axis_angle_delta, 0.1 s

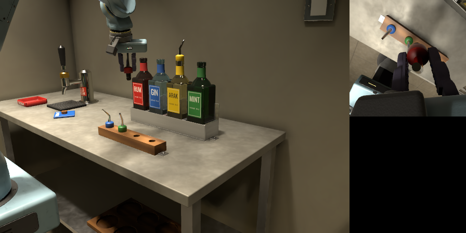R 552 126 236, 17 18 -97, 72 -70 0, 27. Base. Camera -39 -625 343, 71 64 -28, 67 -75 -1

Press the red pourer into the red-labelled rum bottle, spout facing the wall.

position: 2.9 3.7 3.0; rotation: 0.00 0.00 -1.00 17.4; gripper: 1.7
base: 0.0 0.0 0.0
